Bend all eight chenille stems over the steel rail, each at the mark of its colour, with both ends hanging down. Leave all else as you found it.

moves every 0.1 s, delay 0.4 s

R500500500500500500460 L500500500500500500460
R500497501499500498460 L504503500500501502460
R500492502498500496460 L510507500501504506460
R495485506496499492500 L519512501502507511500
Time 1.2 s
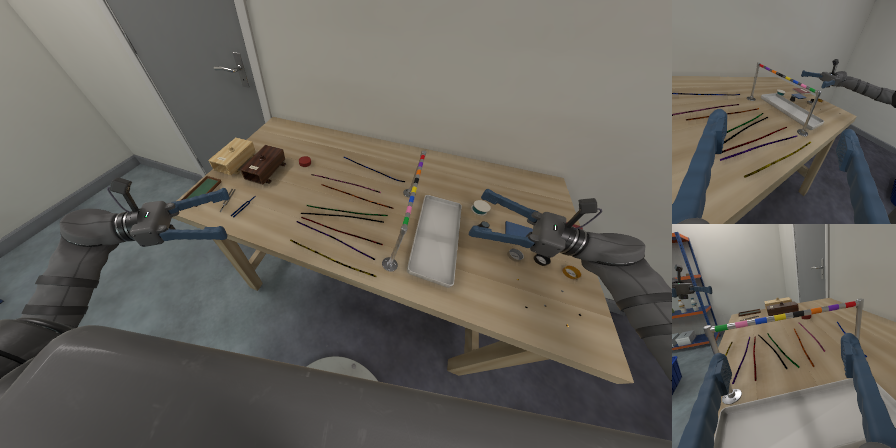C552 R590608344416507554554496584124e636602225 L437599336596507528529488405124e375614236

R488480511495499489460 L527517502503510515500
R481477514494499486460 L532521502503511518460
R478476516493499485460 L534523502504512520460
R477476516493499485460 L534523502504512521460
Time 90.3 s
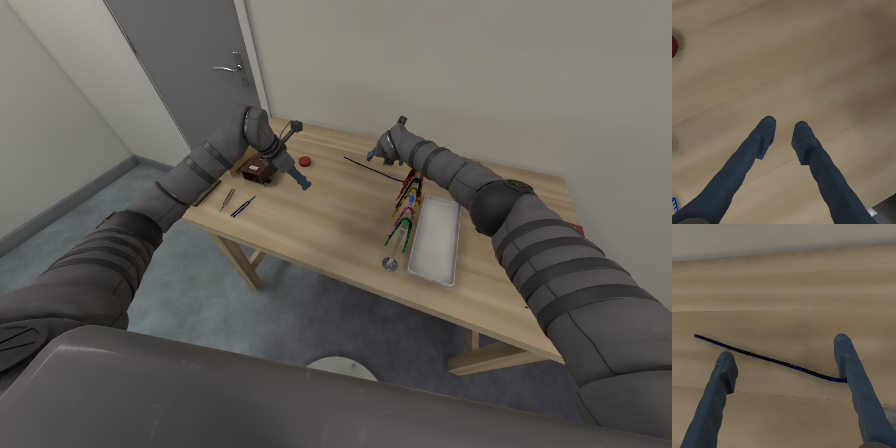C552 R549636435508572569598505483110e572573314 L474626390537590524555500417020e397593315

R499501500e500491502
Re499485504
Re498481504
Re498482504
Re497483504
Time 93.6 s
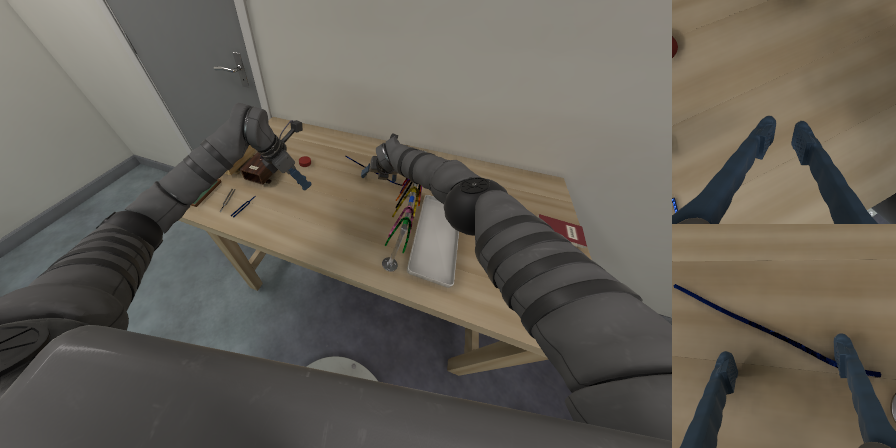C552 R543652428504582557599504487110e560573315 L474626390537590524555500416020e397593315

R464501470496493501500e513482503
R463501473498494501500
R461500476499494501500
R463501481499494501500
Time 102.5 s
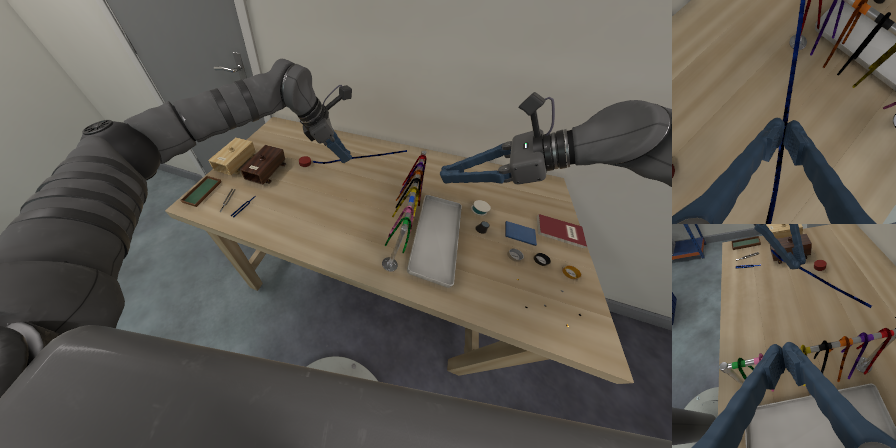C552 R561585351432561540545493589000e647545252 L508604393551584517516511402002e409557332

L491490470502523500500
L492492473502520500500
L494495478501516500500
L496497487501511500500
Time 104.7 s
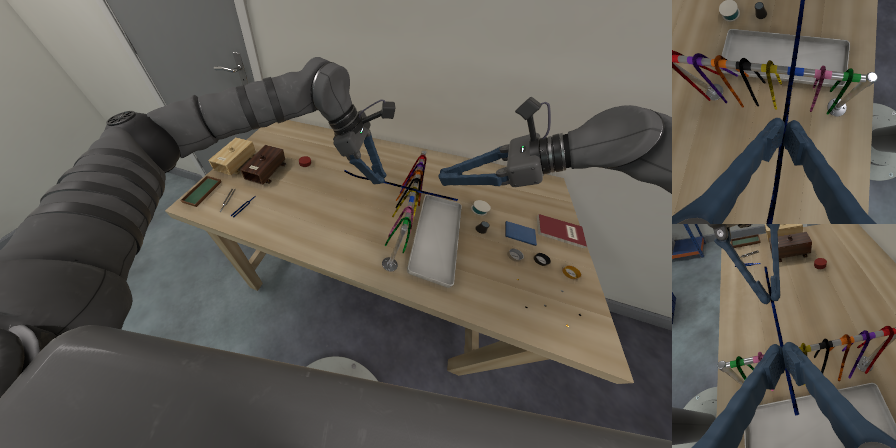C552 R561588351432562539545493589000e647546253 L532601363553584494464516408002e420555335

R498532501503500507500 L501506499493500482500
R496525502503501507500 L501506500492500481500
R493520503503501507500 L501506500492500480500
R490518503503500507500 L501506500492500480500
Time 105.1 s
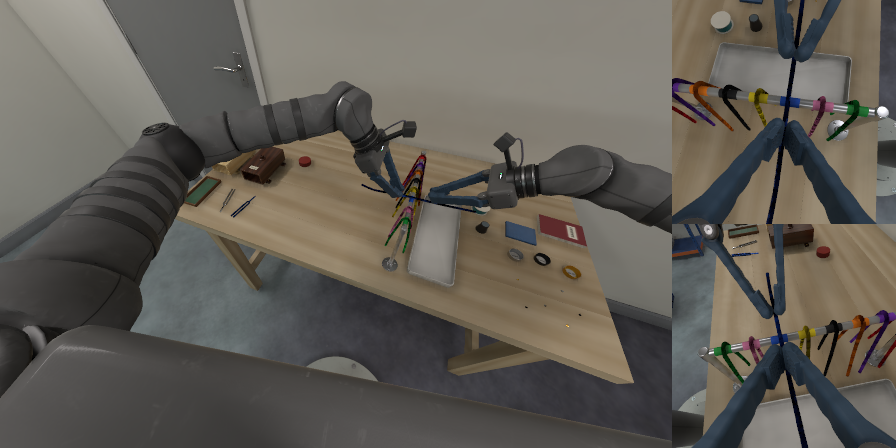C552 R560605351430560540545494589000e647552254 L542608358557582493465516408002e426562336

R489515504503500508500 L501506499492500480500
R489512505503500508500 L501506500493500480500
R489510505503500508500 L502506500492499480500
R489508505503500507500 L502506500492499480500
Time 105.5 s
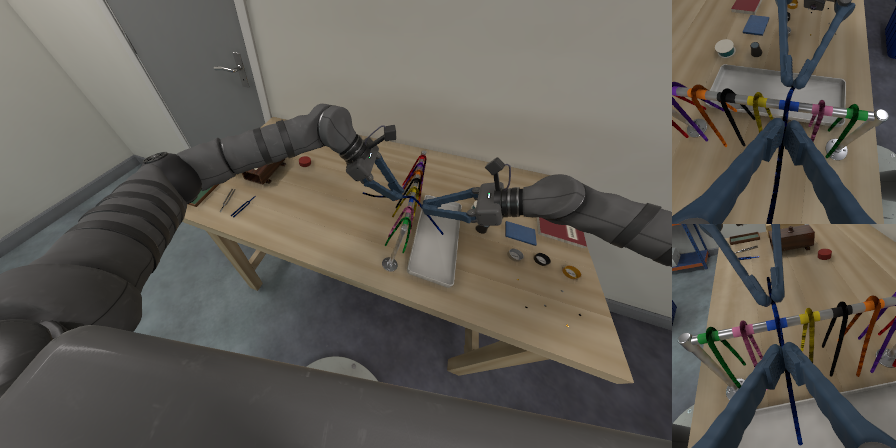C552 R559614352426553542546494589000e647560254 L543610358573567486468515406002e420574332

R488506505503500507500 L503505499492500480500
R488504505503500508500 L503505499493500480500
R488503505503501508500 L503504499493500480500
R489502504503501507500e495516502 L503504499493499482500
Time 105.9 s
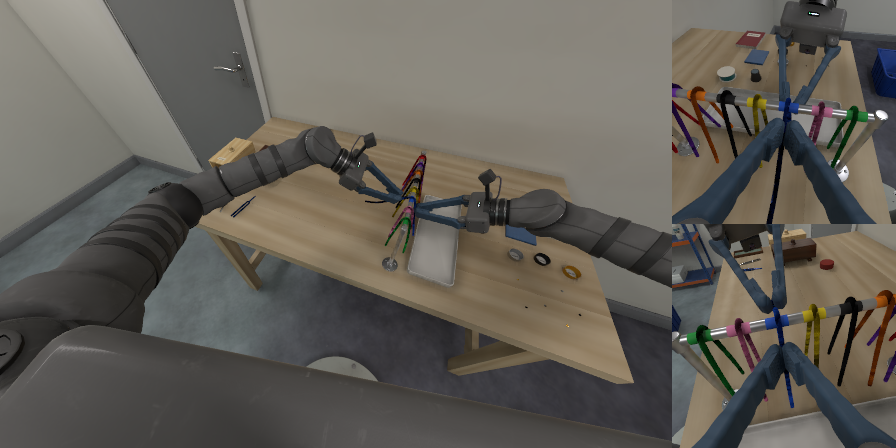C552 R555619353421544543546495589000e645567255 L544611358586547481471514405002e417588326

R490501504503501505500 L502503499494500486500
R494500502502500503500 L501502499496500491500
R498500501 L501501500498500495500
R505499498 L501501500499500496500
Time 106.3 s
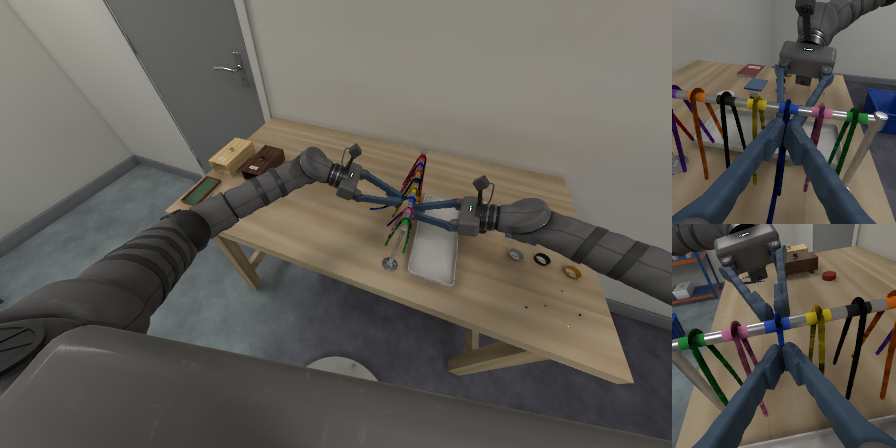C552 R551621355418536544546497589000e644574256 L545613358594525477474511404002e418601320

R513499495 L501501500498500494500
R523498491 L502501499497500493500
R529497488 L502501499497500492500
R524497490
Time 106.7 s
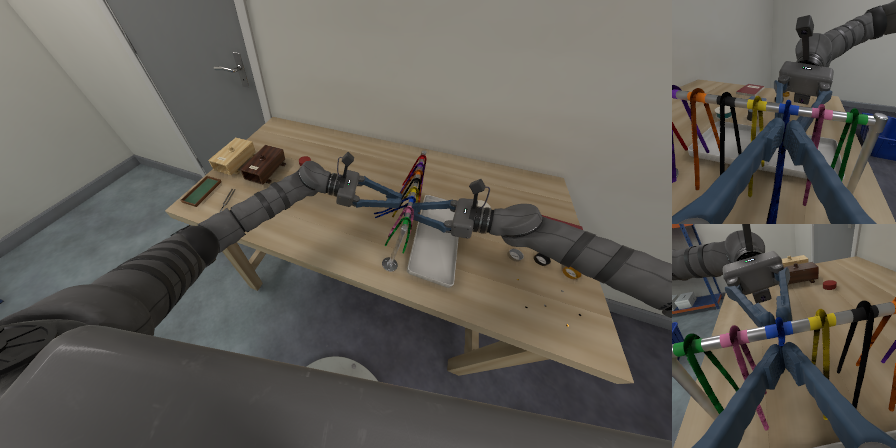C552 R549621356417531546547496588000e643577256 L545614357597511477476509403002e421607316

hold
L500500499499500499500
hold
L500500500
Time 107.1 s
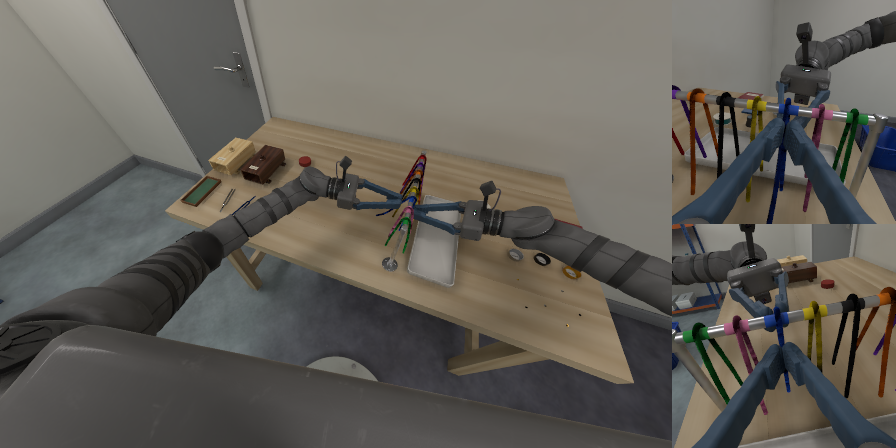C552 R555620353417531546547496588000e644576251 L546614357597503476476508403002e423611314

hold
hold
L500500500500500500518
hold
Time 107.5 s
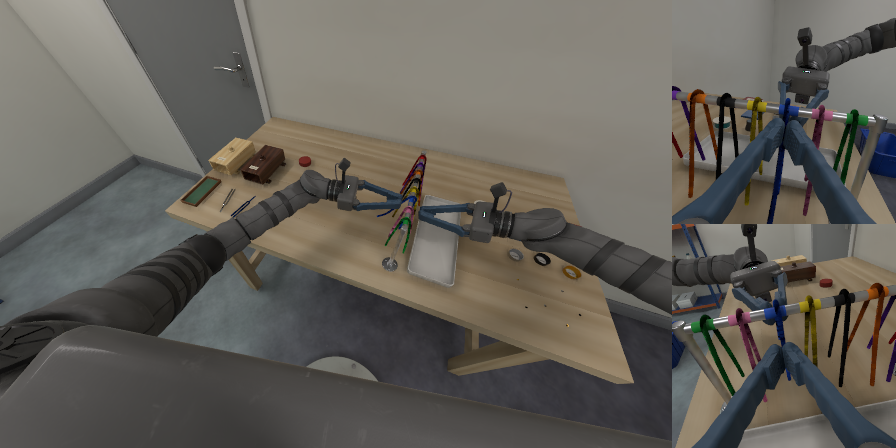C552 R558620352417531546547496588000e645575249 L546614357597500476477508403002e424612313

hold
hold
hold
hold
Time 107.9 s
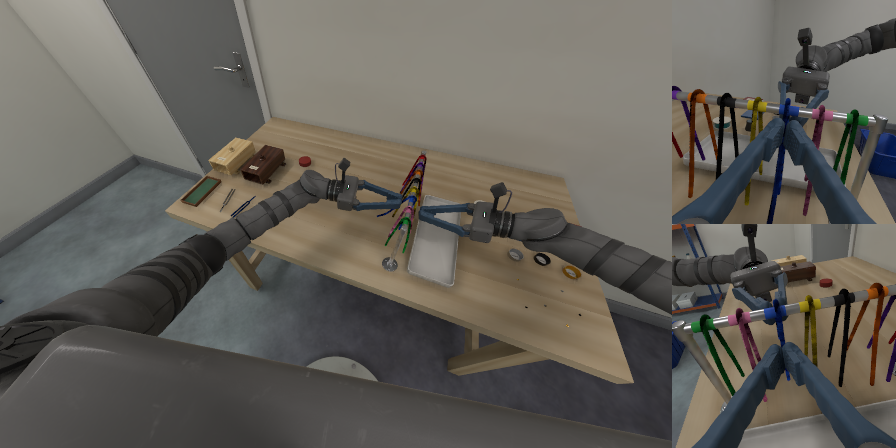C552 R558620352417531546547496588000e645575249 L546614357597500476477508403002e424612313

hold
R510500496499499500530 L489500504501501504510
R520498492499498499500 L476499509501503508500
R535494486498497498500 L460494515502504513500
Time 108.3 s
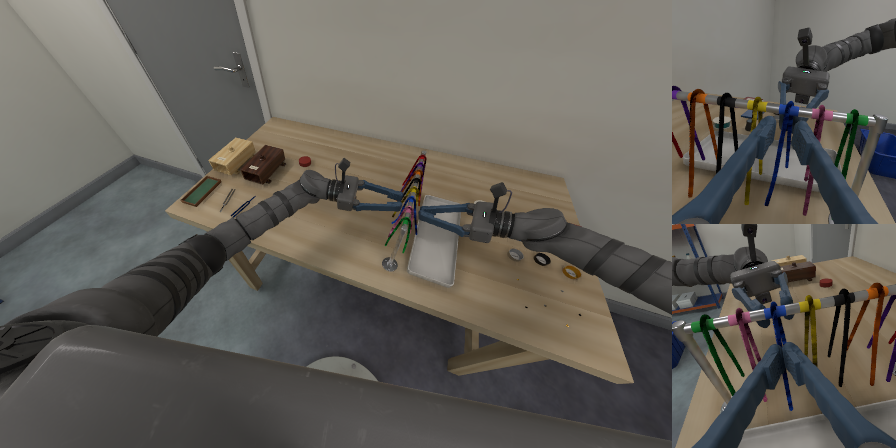C552 R558620352417531546547496588000e645575249 L546614357597500477477508403020e424612313

R542489482497495498500 L449490519502506518500
R548483481497494497500 L443482522502507520500
R546477481496494498500 L443477522502507521500
R539476483497495498500 L452475518501506519500
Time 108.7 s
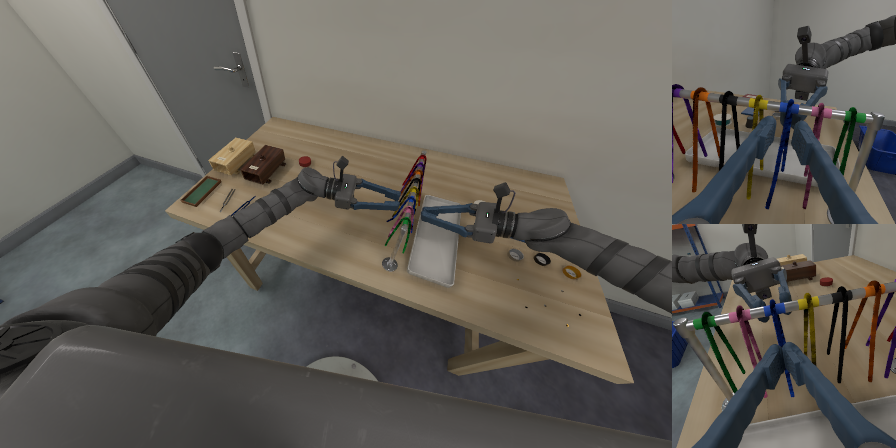C552 R561620351416531545546497589000e646574248 L543614358597504476475508403020e422610314

R530478487497496498500 L462477514501505515500
R518486492 L477485508501504510500
R509493497499498499500
L497497501
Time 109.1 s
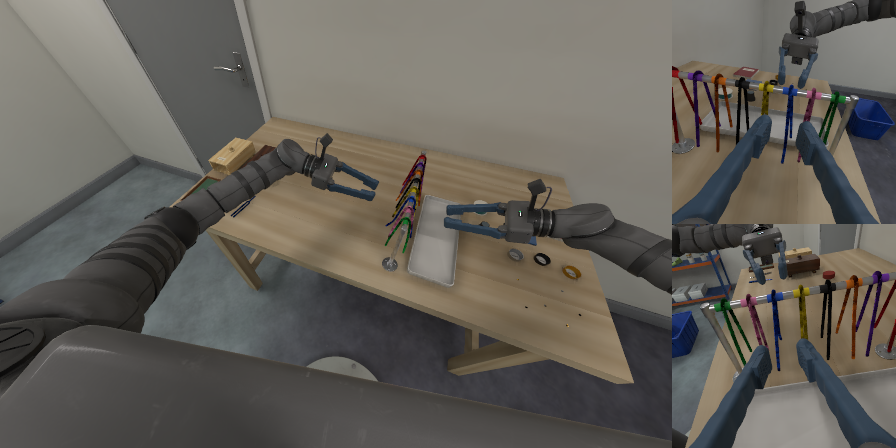C552 R576615345415535539541498591030e649568241 L525609365592524470468504405030e411594321

hold
hold
hold
hold
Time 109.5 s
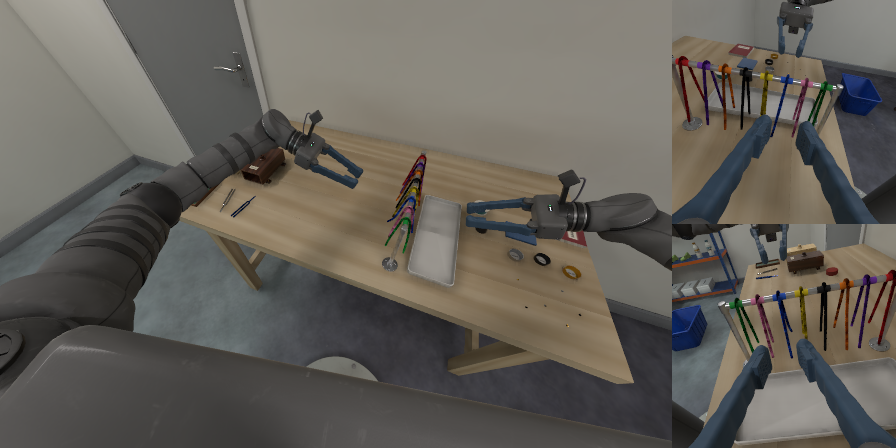C552 R584609341414538535538500592030e650564238 L515603369586537466463500407030e408584325

hold
hold
hold
hold
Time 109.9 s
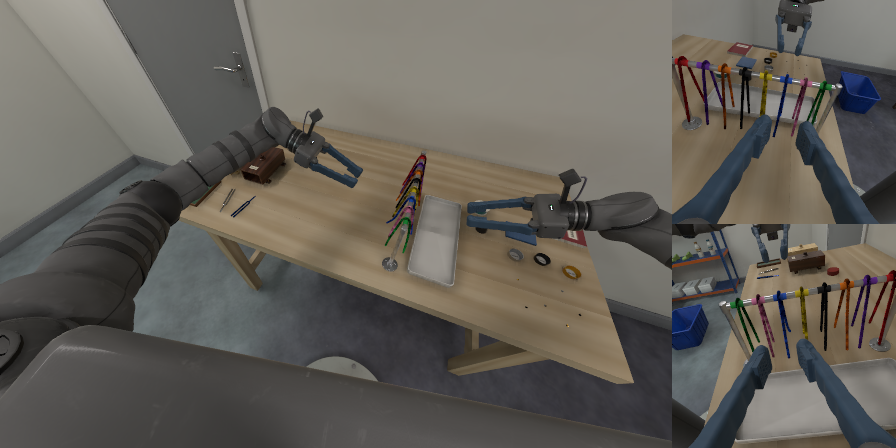C552 R584609341414538535537500593030e650564238 L515603369586538465463500407030e408583325

hold
hold
hold
hold
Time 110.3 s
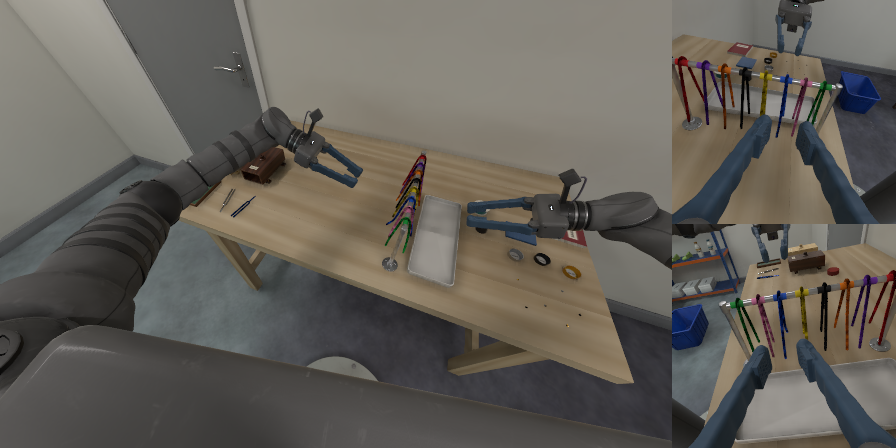C552 R584609341414538535537500593030e650564238 L515603369586538465463500407030e408583325

hold
hold
hold
hold
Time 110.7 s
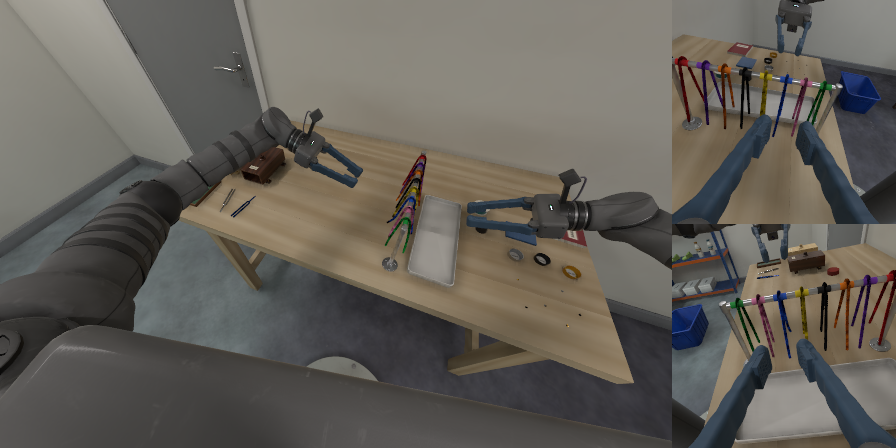C552 R584609341414538535537500593030e650564238 L515603369586538465463500407030e408583325

hold
hold
hold
hold
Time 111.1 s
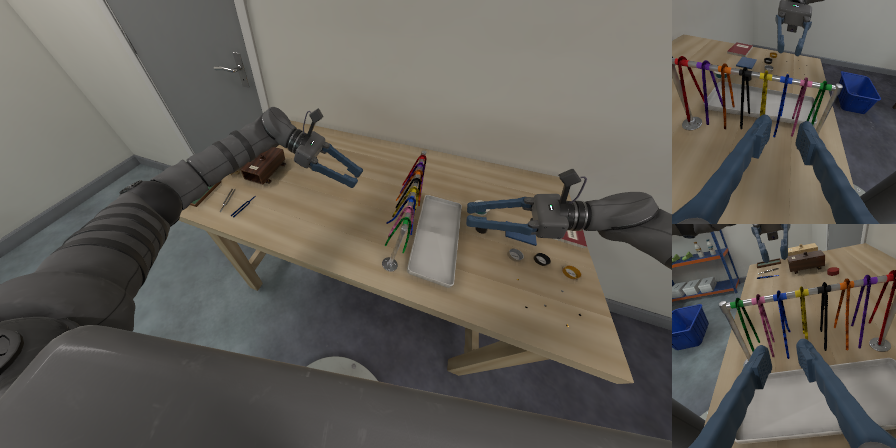C552 R584609341414538535537500593030e650564238 L515603369586538465463500407030e408583325

hold
hold
hold
hold
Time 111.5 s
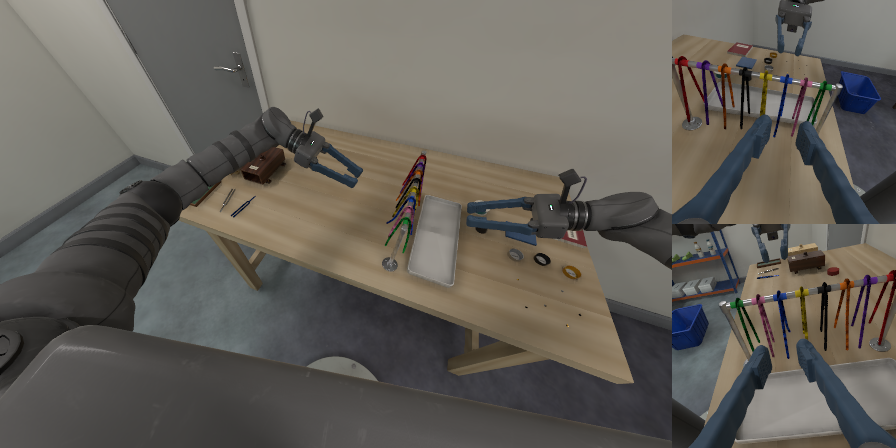C552 R584609341414538535537500593030e650564238 L515603369586538465463500407030e408583325

done
